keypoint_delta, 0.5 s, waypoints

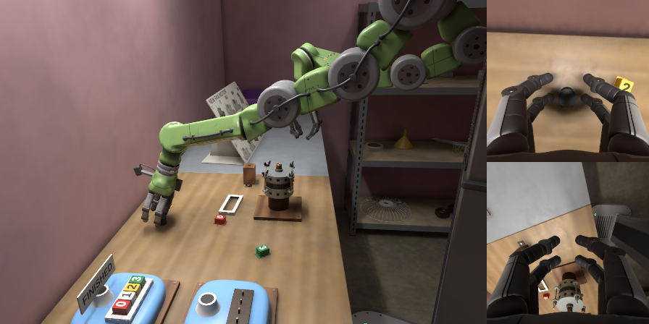R 196 388 1212, 1 100 0, 89 -1 -45, 23, tips 18 -19 147, 18 20 147, -18 19 147, -18 -20 146. L -276 535 944, -34 94 5, 14 0 99, 46, tips 19 31 147, 18 -31 147, -18 -31 147, -18 31 147. Base. Camera 563, -1 37 93, 100 4 0

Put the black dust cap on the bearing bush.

R500500500496500502504500498t500500500i500499500m500500500r500500500 L500500500497500480502499517t500488500i500512500m500511500r500489500 B500500500
